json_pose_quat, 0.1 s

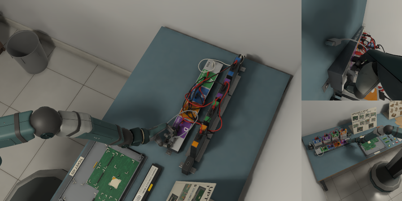R 540 -578 42, 1 -83 -56, 100 -3 6, 3, tips 18 34 106, 18 59 108, 7 45 63. Base. Camera 103 -811 1431, 36 27 -89, 47 -88 -7
{"arm": {"position": [0.540, -0.578, 0.042], "rotation": [0.347, 0.643, 0.603, -0.320], "gripper": 0.003, "thumb": [0.018, 0.034, 0.106], "index": [0.018, 0.059, 0.108], "middle": [0.007, 0.045, 0.063]}, "base": [0.000, 0.000, 0.000]}

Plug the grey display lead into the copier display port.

{"arm": {"position": [0.540, -0.577, 0.034], "rotation": [0.344, 0.645, 0.604, -0.317], "gripper": 0.000, "thumb": [0.022, 0.052, 0.096], "index": [0.022, 0.041, 0.096]}}
